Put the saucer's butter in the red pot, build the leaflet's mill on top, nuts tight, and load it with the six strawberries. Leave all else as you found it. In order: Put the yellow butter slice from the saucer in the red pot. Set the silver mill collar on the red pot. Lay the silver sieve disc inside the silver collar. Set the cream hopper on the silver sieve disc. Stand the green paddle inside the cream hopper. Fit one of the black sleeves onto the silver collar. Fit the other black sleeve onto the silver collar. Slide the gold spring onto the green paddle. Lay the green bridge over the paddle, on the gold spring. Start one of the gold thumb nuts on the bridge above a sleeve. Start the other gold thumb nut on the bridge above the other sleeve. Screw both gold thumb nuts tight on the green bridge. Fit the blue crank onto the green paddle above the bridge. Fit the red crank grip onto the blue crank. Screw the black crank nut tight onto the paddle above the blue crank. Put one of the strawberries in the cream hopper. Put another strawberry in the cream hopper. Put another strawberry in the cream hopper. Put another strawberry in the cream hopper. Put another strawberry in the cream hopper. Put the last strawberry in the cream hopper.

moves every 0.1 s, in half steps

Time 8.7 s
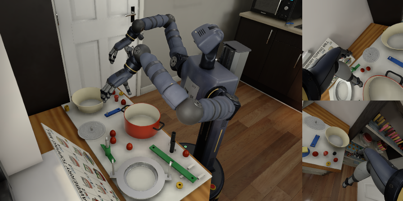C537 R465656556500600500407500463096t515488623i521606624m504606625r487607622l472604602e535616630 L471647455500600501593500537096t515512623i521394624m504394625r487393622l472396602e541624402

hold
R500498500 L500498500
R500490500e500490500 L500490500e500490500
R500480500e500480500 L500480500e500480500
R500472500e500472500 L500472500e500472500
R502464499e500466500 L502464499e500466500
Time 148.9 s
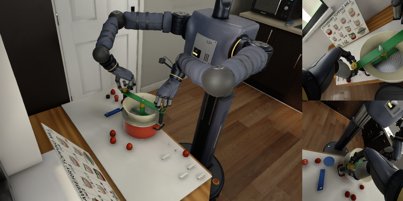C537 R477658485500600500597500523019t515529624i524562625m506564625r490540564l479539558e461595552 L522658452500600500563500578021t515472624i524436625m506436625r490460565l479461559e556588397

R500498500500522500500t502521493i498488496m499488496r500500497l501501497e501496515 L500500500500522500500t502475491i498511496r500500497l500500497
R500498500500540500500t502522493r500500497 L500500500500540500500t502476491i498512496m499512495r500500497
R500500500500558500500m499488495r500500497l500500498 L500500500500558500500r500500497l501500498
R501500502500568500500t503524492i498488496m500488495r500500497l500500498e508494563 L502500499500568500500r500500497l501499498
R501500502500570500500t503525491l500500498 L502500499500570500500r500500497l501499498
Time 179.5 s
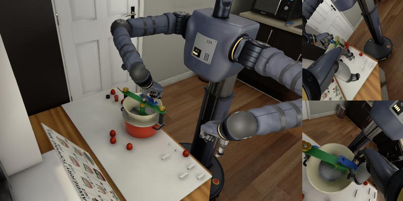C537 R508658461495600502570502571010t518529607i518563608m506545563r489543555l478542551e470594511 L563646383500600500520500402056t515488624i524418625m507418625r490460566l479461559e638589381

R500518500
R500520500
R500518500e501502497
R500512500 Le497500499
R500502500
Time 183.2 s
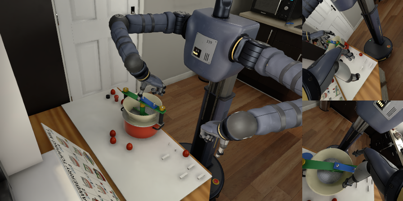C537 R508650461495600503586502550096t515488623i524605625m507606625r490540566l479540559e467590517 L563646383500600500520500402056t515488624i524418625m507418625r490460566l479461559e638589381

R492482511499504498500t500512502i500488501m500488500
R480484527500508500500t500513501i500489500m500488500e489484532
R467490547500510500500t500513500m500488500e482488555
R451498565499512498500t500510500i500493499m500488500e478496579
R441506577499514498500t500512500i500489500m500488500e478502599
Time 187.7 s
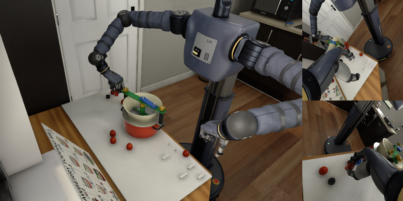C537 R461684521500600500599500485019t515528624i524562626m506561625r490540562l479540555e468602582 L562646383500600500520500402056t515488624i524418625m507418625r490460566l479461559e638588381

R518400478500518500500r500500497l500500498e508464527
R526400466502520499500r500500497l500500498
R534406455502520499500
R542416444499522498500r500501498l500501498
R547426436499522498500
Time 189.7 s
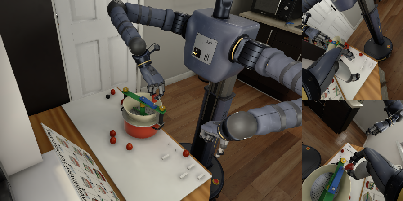C537 R513644453500600500571500430019t515527624i524562625m506561625r490542556l478542551e462580539 L563646383500600500520500402056t515488624i524418625m507418625r490460566l479461559e638588381

hold
hold
hold
hold
hold
R498500501
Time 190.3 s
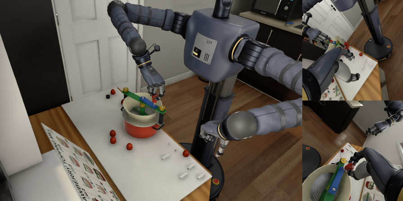C537 R513644453500600500571500430019t515527624i524562625m506561625r490542556l478542551e462580539 L563646383500600500520500402056t515488624i524418625m507418625r490460566l479461559e638588381

hold
hold
hold
R501502502504500503500
R503506505506502504500
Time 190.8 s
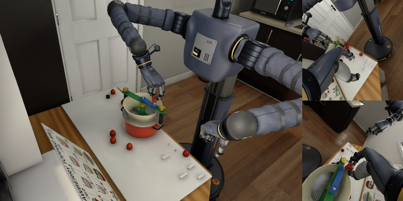C537 R513645454499600502571502430019t515527624i524562625m506561625r490542556l478542551e462580539 L563646383500600500520500402056t515488624i524418625m507418625r490460566l479461559e638588381

R504506505507502506500
R504506505507500506500
R504508503
R501510502
R501510502
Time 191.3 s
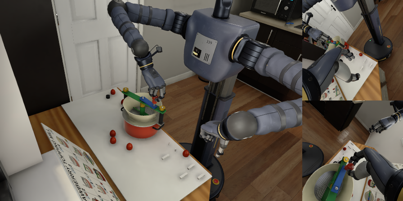C537 R513647455496600505571506430019t515527624i524562625m506561625r490542556l478542551e463578537 L563646383500600500520500402056t515488624i524418625m507418625r490460566l479461559e638588381

R499512503
R499514503
R500516500
R500514500
R500514500t502516496i498491498m500494498r500501499
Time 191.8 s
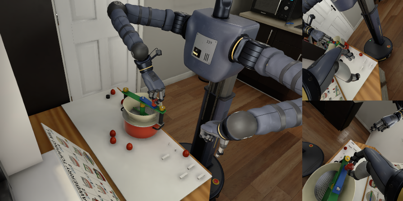C537 R513651455496600505571506430019t515527624i524562625m506561625r490542556l478542551e463580536 L563646383500600500520500402056t515488624i524418625m507418625r490460566l479461559e638588381

hold
hold
hold
R500504500502500499500t502512497i498493498m500495498
Rt501504499i499498499m500498499
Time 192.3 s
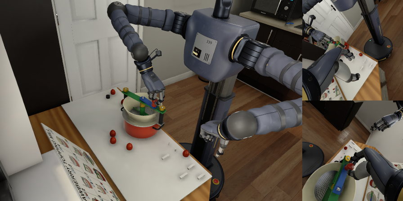C537 R513651455497600506571506430019t516527625i524562626m507561625r490543556l478542551e463581536 L563646383500600500520500402056t515488624i524418625m507418625r490460566l479461559e638588381

Rt500499500i500501500m500501500
Rt500498500i500502500m500502500
R498500501t500497500i500503500m500504500
R498496501t500496500i500504500m500505500
R499488503497500499500t500496500i500507500m500507500r500498504l500499502
R501482502494500496500t499500500i500505500m500505500r500499504l501498506
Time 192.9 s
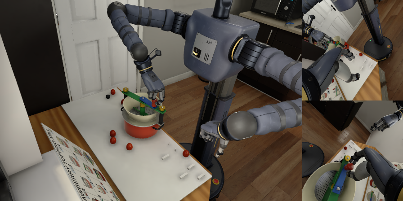C537 R513651455497600505571506430030t515522625i524567626m507567625r490542557l478541552e462581537 L563646383500600500520500402056t515488624i524418625m507418625r490460566l479461559e638588381

R501480502491500495500t500502500m500502500r500498507l500499504
R499482503491500495500
R498488501i500499500r500499505l500500502
Rr500500502
Rr500500502
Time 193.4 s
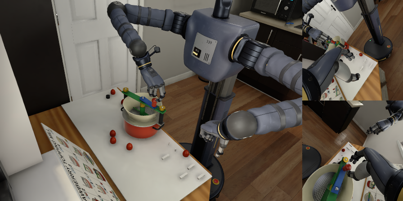C537 R513647455500600500571500429030t515524625i524569626m507569625r490540565l478540557e462582540 L562646384500600500520500402056t515488624i524418625m507418625r490460566l479461559e638588381

Rl500500502
Rr500500501
R501500502
Rl501499501
hold
Rt500505500i500494500m499496500
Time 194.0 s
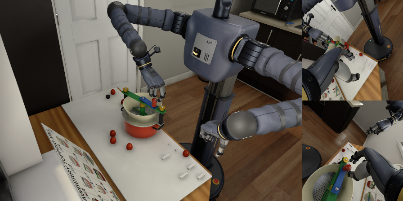C537 R513647455500600500571500429030t515524625i524569626m507569625r490540566l479539560e462581540 L563646383500600500520500402056t515488624i524418625m507418625r490460566l479461559e638588381

R499498503t500506500i500493500m499495500e501494502
R498496505t500506500i500493499m500495500e501490506
R498498505t500505500i500493499m500495500
Rt500505500i500494500m500495500
Rt500505500i500495500m500495500
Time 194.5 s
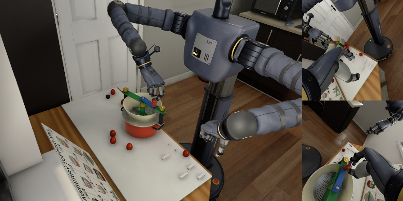C537 R513646456500600500571500429012t515533625i524558626m506561625r490540566l479539560e462580541 L563646383500600500520500402056t515488624i524418625m507418625r490460566l479461559e638588381

R500502500t500505500i500495500m500495500
R500504500t500505500i500494500m500495500
R500506500t499505500i500495500m500495500
R500508500t499505500i500496500m500495500
R500510500t500505500m500495500
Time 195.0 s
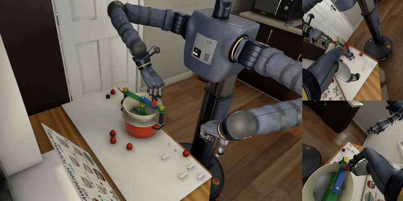C537 R513647455500600500571500429000t515540625i524551626m506554625r490540566l479539560e462581541 L563646383500600500520500402056t515488624i524418625m507418625r490460566l479461559e638588381

R501514502t501512496i498493498m500494498r500500499l500500499
R499520503t504529486i496486493m499487493r500500497l500500498
R497526504t506541476i494481490m498481488l501500497
R499530503t506542473i493482489m498482488r500500497
Rt506539475i493484491m498484490r500500497l501501497
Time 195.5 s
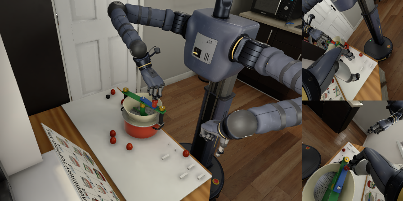C537 R513648456500600499571499429000t515546623i524547624m506548622r490540563l479539557e462582541 L563646384500600500520500402056t515488624i524418625m507418625r490460566l479461559e638588381

hold
Rt507536477i494483491r500500497l500500498
Rr500500497l500500498
Rl500500498
R495520498t507535478i495484491m499486491r500501498l500501498
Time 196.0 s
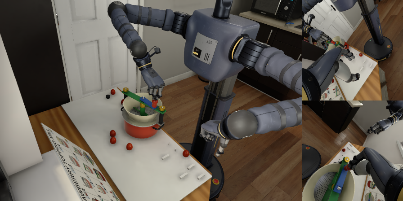C537 R513648456500600499571500429000t514546622i523546624m505548622r490540559l479540553e462582541 L563646384500600500520500402056t515488624i524418625m507418625r490460566l479461559e638588381

R495514498t506534479m499486492r500501498
R497510499i495485491l500501499
R497504499r500501499l500501499
R497502499
R497498499t507535478i495484491m499485491r499502499
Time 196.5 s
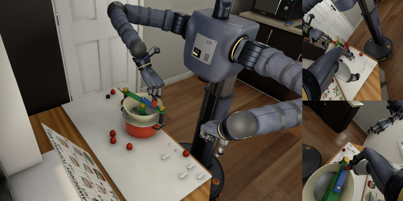C537 R513648456500600500571500429000t514547622i523547624m506548623r490541557l478541551e462582541 L563646383500600500520500402056t515488624i524418625m507418625r490460566l479461559e638588381

R500494500t507536477
R500492500i495483491
R501490502m499485490
R501488502
R500492500t506534479i495483491m499486491
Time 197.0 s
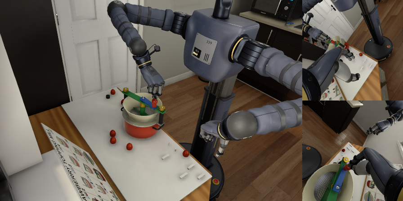C537 R513646456500600500571500429000t514547622i523548624m505548623r490543556l478541551e462581541 L563646383500600500520500402056t515488624i524418625m507418625r490460566l479461559e638588381

hold
hold
R500500500t505527485i496487494m499489494r500501498l500501498
Rt504519489i498492496m499493496
Rt503511494i499495498m499497499r500501498
Rt502505497i500498499m499500501r500501498l500501498
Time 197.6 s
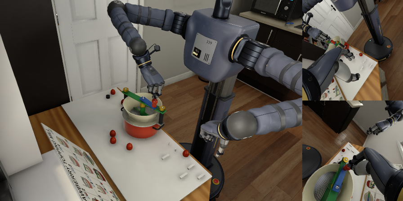C537 R513645456500600500571500429000t515547622i525548625m504549623r490543554l478542549e462581541 L563646383500600500520500402056t515488624i524418625m507418625r490460566l479461559e638588381

Rt501496500i500503501m500504502l500501499
R498498501i501502501m500504502r500501500l500500501 L498500501502500499500t500497500i500503500m500503500
R495492504500498500500t500491501i502507502m500509502r500499501l501498502 L493500508504494498500t500493500
R489484514500496500500t500479502i502517502m499519503r500498505l502496505 L486500518507486497500t500498500
R472488533500494500500t500472502i500526501m501523501r500497512l501497509e497502541 L480500527512478492500t500492500i499504500m500504500r500500499
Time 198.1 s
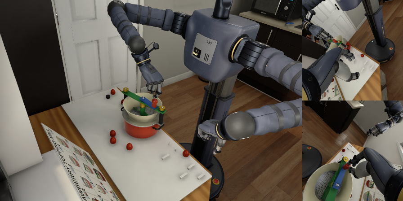C537 R511643458500600500572500431013t515532623i526558628m504563627r490542557l479540552e462581543 L561646386502600504527504404049t515484624i524421625m507421625r490460566l479461559e637588380

R454498553500492500500i500523501m501520500r500498510l501498508e498510561 L473500537515472490500t500502500i499500500m500500501r499500500
R439508571500490500500i499515498e500522584 L469500541516470492500i500499500m500499500
R430514580500488500500i498505497m501504499r500500502e505526590 L467500542518470491500r500500501
R429518583500486500500t500499500l500500501e511524588 L469502541518468491500
R428520581502486499500 L470502539518468491500
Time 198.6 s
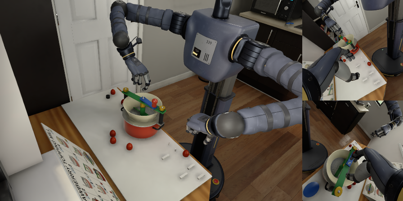C537 R493646478500600499579500439047t515515624i524577626m506578626r490540566l479539559e463586565 L552646398507597522554515417050t515486624i524421625m507420625r490460566l479461559e634588380

R428522581502488499500t500501501i499500500m501499500 L472502538518468491500
R428524581501488502500 L470502539516468492500
R428530581501488502500t500501500e521512559 L471502541516468492500
R430532580502486499500 L471500541518470491500
R431536577502486499500 L472500538518470491500
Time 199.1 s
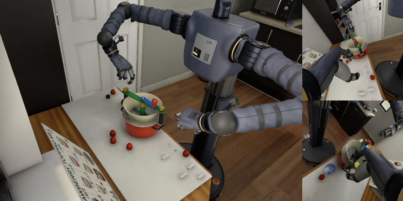C537 R474654500501600500586499449046t515516624i524577626m507577626r490540566l478539559e468591583 L544646409506592540577521440051t515486624i524421625m507420625r490460566l479461559e634590379

R431540575501486502500 L472502538518468491500
R433546574501486502500 L472502540518468491500
R435552573503484501500 L472502540516468492500
R438560570503484501500e501510502 L472502540516468492500
R444568564500484500500e497514493 L471502541518470491500
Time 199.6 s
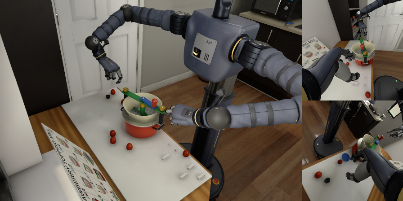C537 R456668519500600500592500461046t515516624i524577626m507577626r490540566l478539559e471596588 L536646420499584555593521469051t515486624i524421625m507420625r490460566l479461559e633591379

R451578555500484500500e492520484 L471502541518470491500
R458586547501484502500e488526475 L472502540518468491500
R468590535501486502500 L472502540516468492500
R480586523501488502500 L473502542516468492500e485502496
R492564511501492502500 L473502542518468491500e476500496
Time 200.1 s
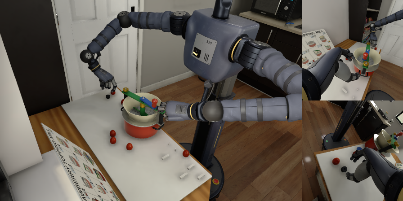C537 R447691529501600500596500473046t515516624i524577626m507577626r490540566l478539559e468603582 L527647432488574566599516501051t515486624i524421625m507420625r490460566l479461559e630591378

R497540504 L473502542518470491500e462476494
R500518500498498501500 L471502542518470491500
L472500544518468491500
R498500501500500500500 L473498542518468491500e408418506
R498500501 L473500537515468490500e417450511
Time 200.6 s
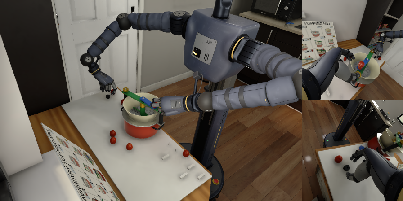C537 R447695529500600500597500474046t515516624i524577626m507577626r490540566l478539559e467605579 L519646444473563573595505531051t515486624i524421625m507420625r490460566l479461559e612576378

L479504530512474492500e430474511
L487504519509482496500e451484508
L494500510505492497500
hold
L500500500500500500500
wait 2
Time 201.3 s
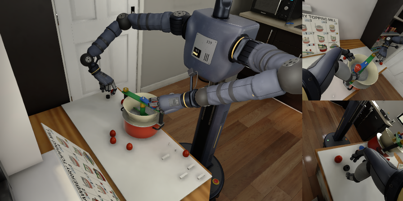C537 R447695529500600500597500474046t515516624i524577626m507577626r490540566l478539559e467606579 L516647447467560573591500541051t515486624i524421625m507420625r490460566l479461559e601571379

R500506500t500505500i500494500m500494500
R501514502
R499524503i500494499m500494499
R498530501t500504500i500494499m500494499
R500526500i500494500m500495500
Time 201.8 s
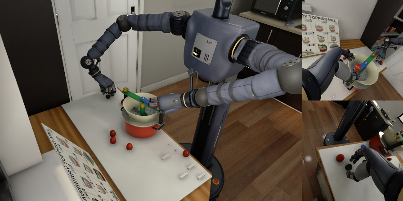C537 R447699530500600500597500474034t515521624i524570625m507570625r490540566l478539559e467608577 L516647447467560573591500541051t515486624i524421625m507420625r490460566l479461559e601571379

R502518499t500504500i500496500m500496500
R500508500t500504500i500496500m500496500
Rt499504500i500495500m500495500
Rt499504500m500495500
Rt500504500i500496500m500495500
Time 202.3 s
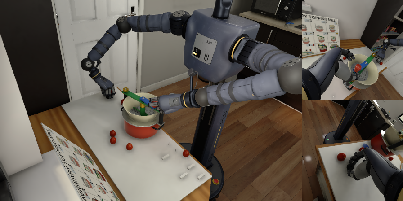C537 R447702529500600500597500474021t515527624i524563625m507563625r490540566l478539559e467609577 L516647447467560573591500541051t515486624i524421625m507420625r490460566l479461559e601571379

Rt500502500i500495500m500495500
Ri500499500m500499500
Rt501506499i499498499m500498499
R500498500t501511497i499497498m499497498r500500497l501500498
R500488500t501513496i499495498m499495497
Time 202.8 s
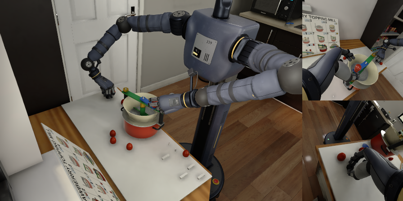C537 R447702529500600500597500474018t515528624i524561625m506561625r490540565l479539559e467609577 L516647447467560573591500541051t515486624i524421625m507420625r490460566l479461559e601571379

R500474500500496500500t501512497r500500497l501501497
R503450496500490500500i499494499m500494498r500500497l501500497
R507428492500482500500t500509498m500495499e499462512
R515412484500476500500t500507499i499495499m500496499r500500497l500500498
R525406473500472500500t500508498r500500497l500500498
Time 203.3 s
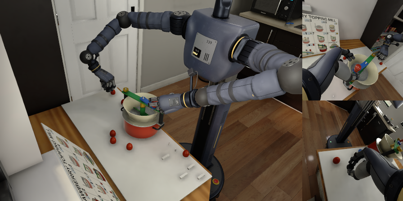C537 R448686528500600500599500487017t515528624i524561626m506561625r490540561l479539555e467602580 L516647447467560573591500541051t515486624i524421625m507420625r490460566l479461559e601571379

R535408461500470500500t500510498m500495498l500500498
R542414453502468499500t501512497i499495498r500501497l500501498
R547422445502468499500i499494498e486468471
R552430437500468500500l500501499
R558438435500470500500t500510498i499495499r499501499l500501499
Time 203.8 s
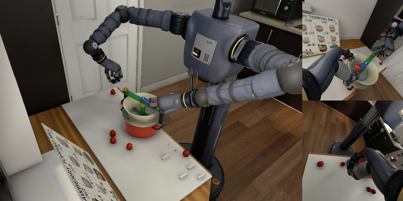C537 R460664515499600500599501516017t515529624i524561625m506561625r490541557l479540552e465594575 L516647447467560573591500541051t515486624i524421625m507420625r490460566l479461559e601572379

R563444432502470499500t500509498i499496499m500496498
R564452430501470497500t500508498r500501499l500501499e483480433
R564456425499472498500r500501499e486476429
R566462424499474498500
R568466423500474500500
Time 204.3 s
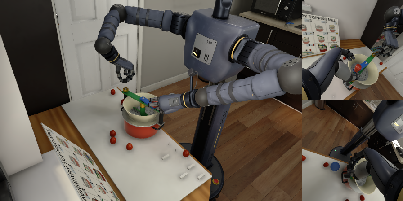C537 R478651495500600500591500542017t514528624i523561626m506561625r490542556l478542551e461589557 L516647447467560573591500541051t515486624i524421625m507420625r490460566l479461559e601572379

R569468423500474500500e497486410
R570472424499474498500e504486401
R568478423499474498500e511486397
R565486427500474500500e517490401 L500500500
R553500439500478500500
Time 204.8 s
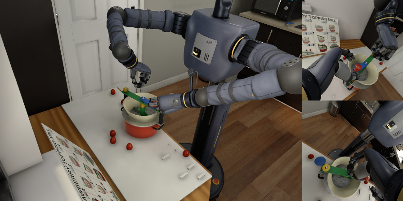C537 R496644475500600501577500564017t514528624i523561626m506561625r490542556l478542551e463585530 L516647447467560573591500541051t515486624i524421625m507420625r490460566l479461559e601571379

R539514457498480501500
R522524476497484499500
R509524491499490498500
R502516499
hold
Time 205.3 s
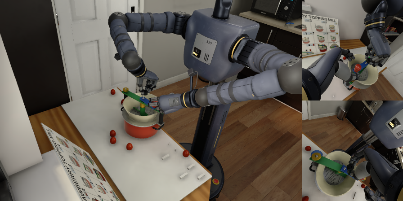C537 R502649468500600500569500573017t514528624i523561626m506561625r490542556l478542551e466589520 L516647447467560573591500541051t515486624i524421625m507420625r490460566l479461559e601571379

hold
hold
hold
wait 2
R496502502
R495506503
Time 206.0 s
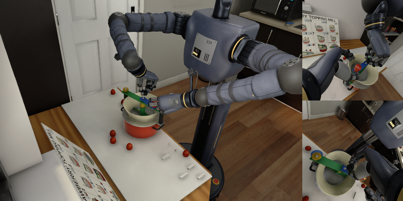C537 R502649468500600500569500572017t514528624i523561626m506561625r490542556l478542551e466589521 L516647447467560573591500541051t515486624i524421625m507420625r490460566l479461559e601571379

R493508503
R493508503
R495508503
R498508501
R500510500
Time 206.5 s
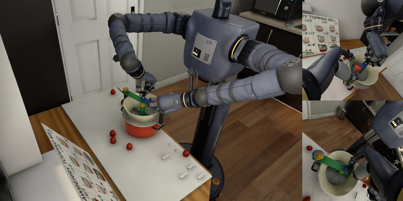C537 R500651469500600500569500572017t514528624i523561626m506561625r490542556l478542551e465590521 L516647447467560573591500541051t515486624i524421625m507420625r490460566l479461559e601571379

R500512500
R500512500e501500497
R500510500
R502508499
R502508499
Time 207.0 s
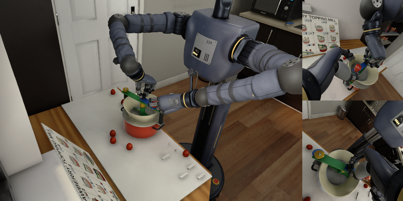C537 R500654469500600500569500572017t514528624i523561626m506561625r490542556l478542551e466591521 L516647447467560573591500541051t515486624i524421625m507420625r490460566l479461559e601571379

hold
Rt501510498r500501500
Rt501511497i500495498
Rt501512497i499494498m500495498
Ri499494498 Lt500495500i500504500m500504500
L498504505t500494500i500505500
L493510512i500505500m500505500
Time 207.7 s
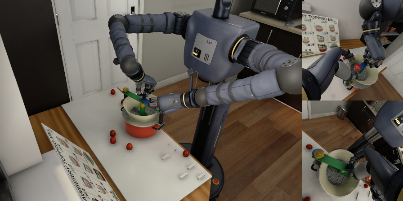C537 R500655469500600500569500572017t515529624i524560625m506561625r490543556l478542551e466591521 L516647448467560573591500541043t515482624i524424626m507424625r490460566l479461559e600572379

L488518521t500496500i500505500m500504500
L486524527t500496500i500505500m500504500
L489520523t500496500i500505500m500504500
L493512517t500496500i500506500m500504500
L497506508t500496500i500506500m500504500
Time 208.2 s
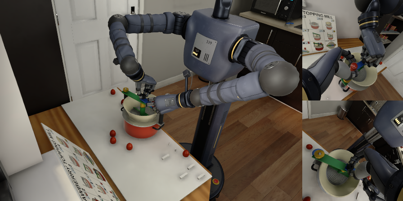C537 R500655469500600500569500572017t515529624i524560625m506561625r490543556l478542551e466591521 L513652454467560573591500541030t515476624i524432626m507430625r490460566l479461559e590575381

Lt500496500i500506500m500504500
Lt499496500i500506500m500504501
Lt499495500i500506500m500504501
Lt500495500i500504500m500505500
Lt500500499i500500499m500506500
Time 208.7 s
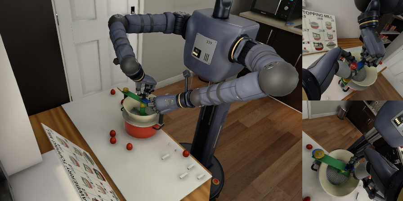C537 R500655469500600500569500572017t515529624i524560625m506561625r490543556l478542551e466591521 L513652454467560573591500541021t515473625i524438626m507435626r490460566l479461559e590575381

Lt500497499i499503499m500502499
Lt500492498i499506499m499503499r500500499l500500499
Lt500489498i499506499m499502498r500500497l500500497
Rt501513496 Lt500491498l501500497
R500502500500512500500t501514496i499493498m500494498 Lr500500497
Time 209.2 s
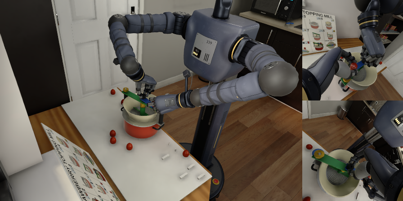C537 R500655469500600500570500572016t515529624i524561625m506561625r490543556l478542551e466591521 L513652454467560573591500541020t515473625i524439626m506436625r490460564l479461557e590575381

R500502500500526500500 Lm500503499r500500497l501499498
R500502500500546500500t501514496 Lr500500497l500499498
R502502499500562500500e487500546 Lr500500497
R500502500500578500500 Lt500491498l500499498
R500502500500588500500e485498576 Lr500499498
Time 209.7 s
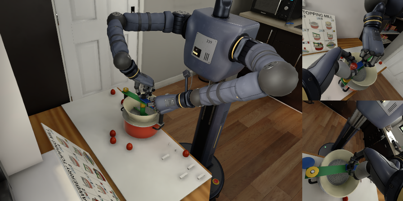C537 R500655468500600500597500525016t514529624i524560625m507561625r490543556l478542551e463592531 L513652454467560573591500541020t515472624i524439626m506436625r490460560l479460554e589575380

R502502499500592500500t502513497
R500502500498594501500t502514496e492490586 Lm500504499r499499498l500499499
R500502500498594501500 Ll500499499
R500502500499592498500e502476570 Li499506498r500499499
R499502498499588498500 Lt500490498r500499499l500500499
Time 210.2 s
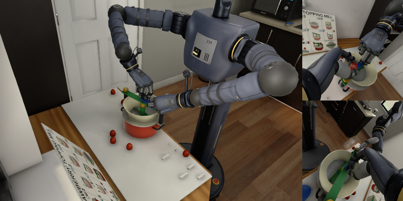C537 R501655468500600500582500443016t514529624i524560625m507561625r490543556l478542551e461588552 L513652454467560573591500541020t515472624i524439626m506436626r490459558l478459552e590575381

R499502498498582501500e509450538
R500502500498574501500 Lr500499499
R500502500500564500500
R500502500500556500500e507468506 Lm500504498r500499499
R500502500500558500500e499510512
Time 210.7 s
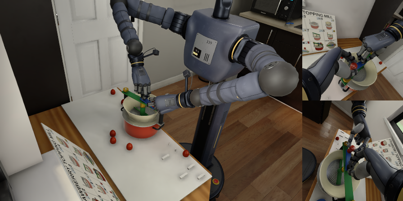C537 R500655468500600500533500406016t514529624i524560625m507561625r490543556l478542551e463576558 L513652454467560573591500541020t515472625i524439626m506436625r490457557l478459552e590575381

R500502500502564499500e493546514
R498502501500568500500t504514496m499493497
R498502501500576500500
R497502499500586500500
R499502498500592500500
